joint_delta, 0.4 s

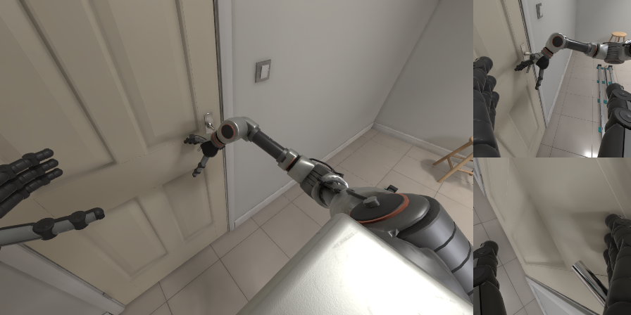R joints 33 41 -20 89 -115 64 -150, 680 -273 954, 59 44 -68, 81 -39 45, 126, tips 0 -76 145, 23 68 149, 0 70 148, -23 72 147. L joints 35 25 -12 128 -97 70 -111, 438 43 1217, 28 -94 -16, -95 -26 -14, 126, tips 0 76 145, 23 -74 147, 0 -74 147, -23 -74 147. Torso joints 715. Camera 113 -51 1454, 59 -47 -66, -62 -79 0

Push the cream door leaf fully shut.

R535508501490521533505500t500500500i500519492m500511495r500503499 L500499498496500500497500
